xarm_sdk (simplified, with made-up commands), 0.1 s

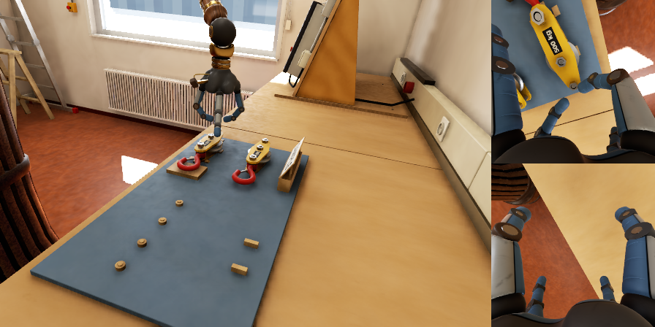R 353 -669 1252, 1 -1 -100, 17 -99 1, 195, tips 0 -110 179, 109 0 179, 0 109 179, -109 0 179. L 561 354 1056, -1 0 -100, -98 -20 1, 31, tips 0 25 163, 143 0 160, 0 -25 162, -146 0 158. Base. Camera 771 -603 1416, -9 88 -47, 99 15 8
right.set_servo_cartesian([353.1, -669.4, 1252.4, 179.5, -0.4, 9.9])
right.set_gripper_position(850)
right.move_thumb(0.0, -109.6, 178.9)
right.move_index(109.4, 0.0, 179.0)
right.move_middle(0.0, 109.4, 179.0)
right.move_ring(-109.4, 0.0, 179.0)
left.set_servo_cartesian([561.1, 354.5, 1056.0, 179.7, 0.1, -78.4])
left.set_gripper_position(136)
left.move_thumb(0.0, 25.4, 163.2)
left.move_index(143.2, -0.1, 160.1)
left.move_middle(-0.5, -25.4, 162.3)
left.move_ring(-145.6, -0.2, 157.7)
base.move(0.0, 0.0, 0.0)

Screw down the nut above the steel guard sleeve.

right.set_servo_cartesian([353.0, -669.4, 1252.4, 179.5, -0.4, 9.9])
left.set_gripper_position(154)
left.move_thumb(0.0, 29.4, 165.2)
left.move_index(145.2, -0.1, 158.1)
left.move_middle(-0.5, -29.4, 165.3)
left.move_ring(-145.0, -0.3, 158.3)
base.move(-0.1, 0.0, 0.0)
